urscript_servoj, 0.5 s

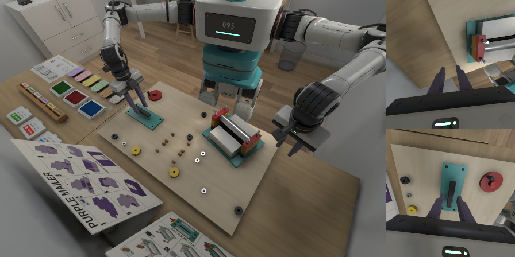R joints 100 59 -102 98 -79 78 -41, 482 -285 84, 3 17 -98, -98 21 0, 40. L joints 112 46 -111 80 -74 98 4, 490 335 148, -16 8 -98, -46 -89 0, 34. Torso joints 307. Base. Camera 877 203 681, -52 -29 -81, -42 91 -5
servoj([1.7495, 1.0273, -1.7867, 1.7021, -1.3720, 1.3666, -0.7162]) # right
rq_move(176) # right
servoj([1.9480, 0.8055, -1.9370, 1.3991, -1.2880, 1.7112, 0.0676]) # left
rq_move(187) # left
set_torso([0.307])
set_base([0.000, 0.000, 0.0000])

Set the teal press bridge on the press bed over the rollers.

servoj([1.7021, 1.0274, -1.7996, 1.7034, -1.4024, 1.3153, -0.7195]) # right
rq_move(255) # right
set_base([0.000, 0.000, 0.0001])
